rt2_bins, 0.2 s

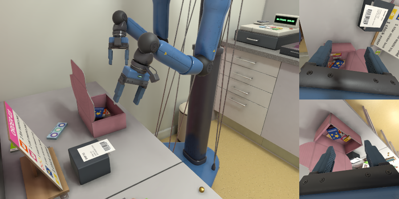R 385 -101 242, 25 37 -89, -83 56 0, 71. L 499 229 210, 38 -8 -92, 93 1 38, 79. Base. Camera 815 923 608, -46 -76 -46, -86 51 0

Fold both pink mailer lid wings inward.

0 165 120 132 130 124 149 64 164 113 145 101 145 123 147 128 128 128
